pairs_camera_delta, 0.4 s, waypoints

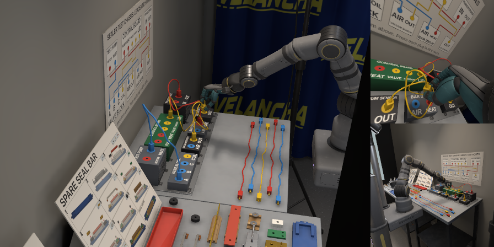R 70 -63 1990, -40 84 37, -63 -54 55, 3, tips 13 28 104, 13 49 105, 6 38 53. Base. Camera 969, 3 -90 -44

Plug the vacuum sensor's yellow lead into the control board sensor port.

position x=-95 y=-22 z=-3 rotation rx=-15.7 ry=+4.9 rz=+14.3 grip=-3 thumb thumb_x=+2 thumb_y=+22 thumb_z=-8 index index_x=+4 index_y=-23 index_z=-10 middle middle_x=+0 middle_y=+0 middle_z=+0 | base forward=+0 left=+0 turn_left=+0.0
